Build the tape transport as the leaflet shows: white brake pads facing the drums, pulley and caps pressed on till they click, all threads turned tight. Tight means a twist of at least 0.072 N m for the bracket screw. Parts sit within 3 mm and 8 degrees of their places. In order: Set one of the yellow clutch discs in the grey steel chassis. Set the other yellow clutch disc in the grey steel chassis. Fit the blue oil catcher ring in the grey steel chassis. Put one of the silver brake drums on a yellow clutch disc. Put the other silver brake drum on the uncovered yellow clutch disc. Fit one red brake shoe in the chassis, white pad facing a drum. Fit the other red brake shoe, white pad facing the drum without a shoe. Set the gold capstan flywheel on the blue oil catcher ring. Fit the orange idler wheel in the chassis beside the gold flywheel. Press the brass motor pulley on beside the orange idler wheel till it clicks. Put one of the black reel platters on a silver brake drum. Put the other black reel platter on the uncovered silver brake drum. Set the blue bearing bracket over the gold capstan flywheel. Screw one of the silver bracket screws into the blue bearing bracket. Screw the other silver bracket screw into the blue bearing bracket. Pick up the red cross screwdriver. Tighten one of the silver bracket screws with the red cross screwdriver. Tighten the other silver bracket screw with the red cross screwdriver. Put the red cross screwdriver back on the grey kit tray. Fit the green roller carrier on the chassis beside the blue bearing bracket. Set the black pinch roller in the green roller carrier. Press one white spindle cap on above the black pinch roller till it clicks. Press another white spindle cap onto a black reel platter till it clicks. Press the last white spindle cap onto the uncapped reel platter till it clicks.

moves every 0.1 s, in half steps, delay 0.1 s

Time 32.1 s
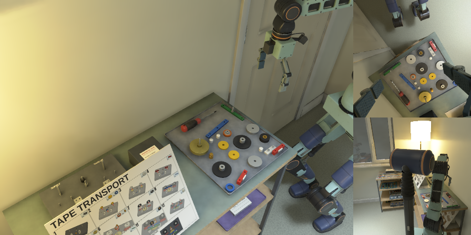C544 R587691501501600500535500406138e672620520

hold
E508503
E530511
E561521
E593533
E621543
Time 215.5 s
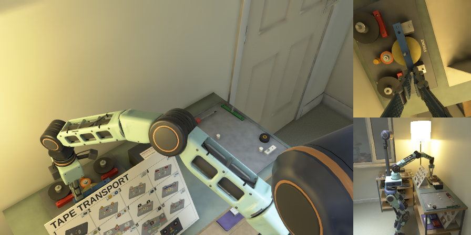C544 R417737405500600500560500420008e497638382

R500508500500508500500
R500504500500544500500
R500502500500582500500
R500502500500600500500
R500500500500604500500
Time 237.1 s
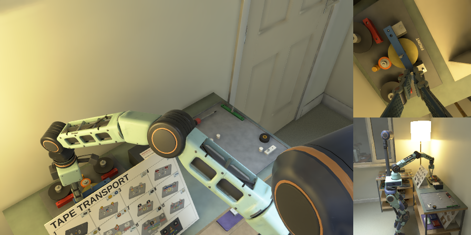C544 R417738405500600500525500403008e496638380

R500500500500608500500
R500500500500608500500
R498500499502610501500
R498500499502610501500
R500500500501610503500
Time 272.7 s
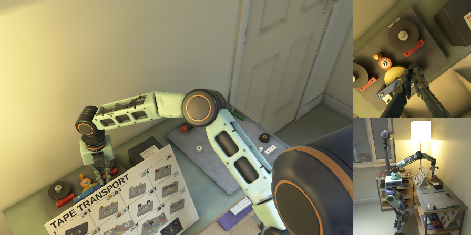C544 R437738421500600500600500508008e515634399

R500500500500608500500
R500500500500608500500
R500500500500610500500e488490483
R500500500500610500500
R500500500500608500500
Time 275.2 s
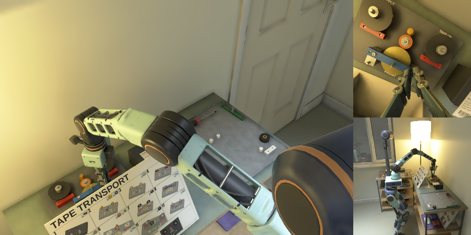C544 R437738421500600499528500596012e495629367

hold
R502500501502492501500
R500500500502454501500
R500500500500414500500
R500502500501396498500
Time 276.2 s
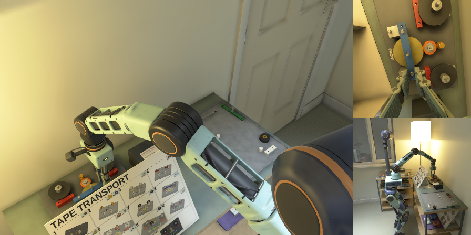C544 R437738421500600500419500559015e500626375

R498502499498392499500
R500502500500392500500
R500502500500390500500
R500502500500392500500
R500502500500392500500
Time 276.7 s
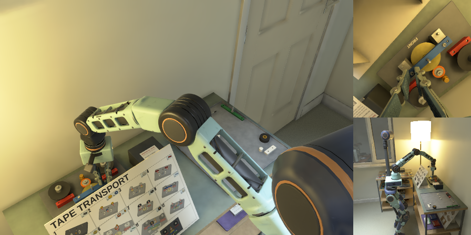C544 R437738420500600500408500461015e505627383

R500502500500392500500
R500502500501392498500
R499502502501392498500
R498502499500392500500
R500502500500392500500
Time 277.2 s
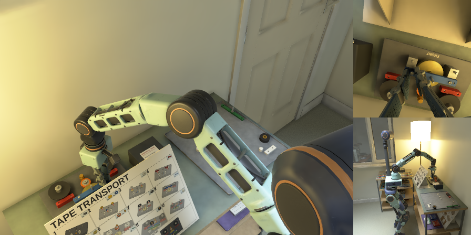C544 R437738421500600500486500401015e509629389

R502502501500394500500
R500502500501392498500
R501502498501390498500e517514525
R500502500500392500500
R501502503500390500500
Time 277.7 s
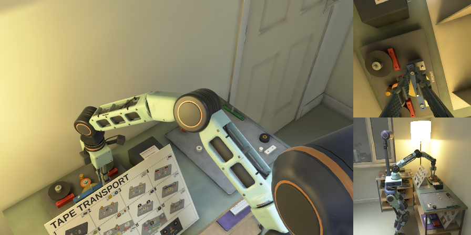C544 R437738420500600500577500436015e513632396

R501502503500390500500
R500502500500392500500
R500502500502392501500
R500502500502392501500
R500502500501400498500
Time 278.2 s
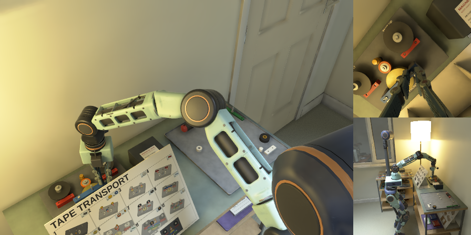C544 R437738420500600500594500534015e517636401

R500502500500438500500
R500502500500478500500
hold
R498502499500500500500
hold
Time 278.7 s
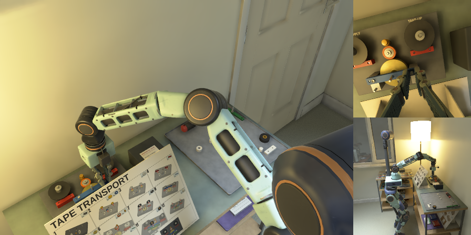C544 R437738421500600500575500567015e517637402

R498502499500500500485
hold
R500500500
hold
hold
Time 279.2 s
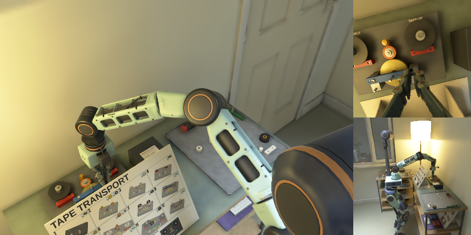C544 R437738420500600500574500567008e517637402

hold
R500500500500508500500
R500500500500546500500e499496497
R500500500500588500500
R500500500500606500500
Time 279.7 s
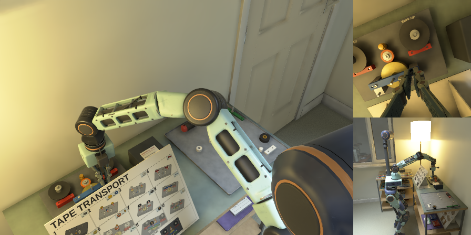C544 R437738420500600500593500538008e516636401

R500500500500608500500
R500500500500608500500
R500500500500610500500
R500500500500608500500
R500500500502608501500
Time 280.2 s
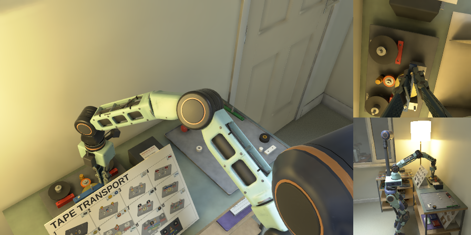C544 R437738420500600500581499441008e513632395

R500500500502610501500
R500500500500608500500
R500500500500610500500e489492482
R500500500500610500500
R500500500499610502500
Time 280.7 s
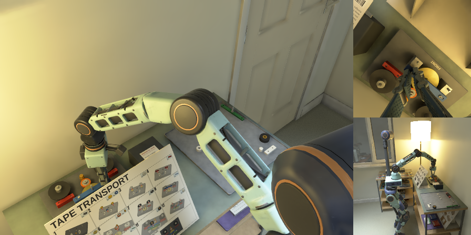C544 R437738421500600499490500401008e509629390

R500500500500608500500
R500500500500608500500
R500500500500608500500
R500500500502610501500
R500500500502610501500
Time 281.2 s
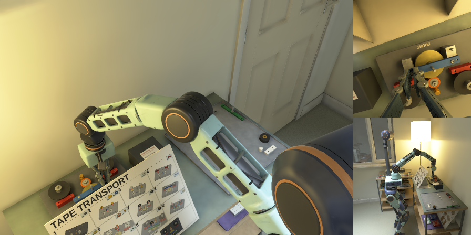C544 R437738421500600500410500457008e505627383

R500500500500608500500
R500500500500608500500
R500500500502610501500
R500500500502608501500
R500500500499610502500
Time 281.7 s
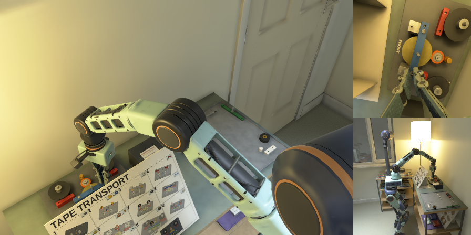C544 R437738421500600500416500555008e500627376

R500500500499610502500
R500500500500610500500
R500500500500608500500
R500500500500608500500e487506481
R500500500500600500510
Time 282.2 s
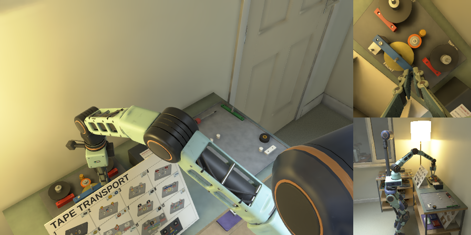C544 R437738421500600500504500600008e496628369

R500500500500564500507
hold
R500502500500504500500
R500502500500492500500
R500502500500454500500
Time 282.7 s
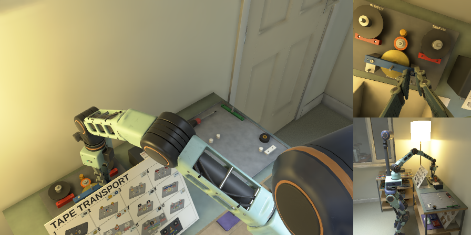C544 R437738421500600500530500595015e495628368

R500502500500412500500
R500502500500394500500
R500502500500392500500
R500502500500392500500
R500502500500392500500
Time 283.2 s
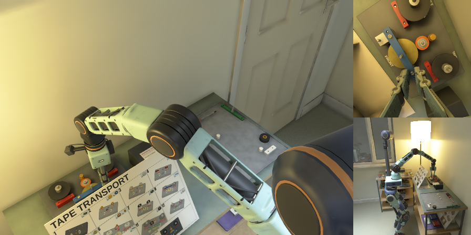C544 R437738420500600500441500581015e499627373

R499502502502392501500
R499502502502392501500
R501502503501392498500
R501502503501392498500
R499502502500392500500
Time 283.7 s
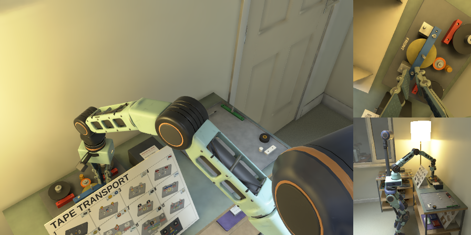C544 R437738421500600501400500491015e503627380

R501502498498392499500e521506532
R500502500500390500500
R499502502500392500500
R498502499501392498500
R498502499500392500500
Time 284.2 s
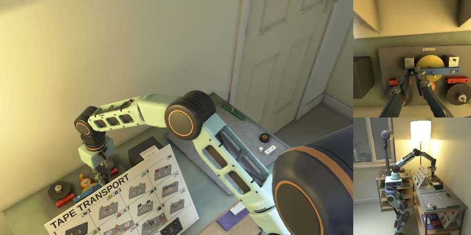C544 R437738420500600500457500410015e507628387

R500502500500392500500
R502502501500392500500
R500502500500394500500
R502502501501394498500
R500502500501392498500
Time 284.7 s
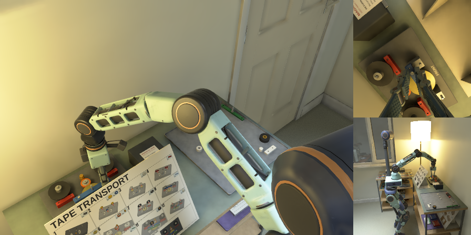C544 R437738420500600500555500416015e511631393

R500502500500392500500
R502502501500390500500e518516528
R502502501500392500500
R500502500500392500500
R500502500502392501500
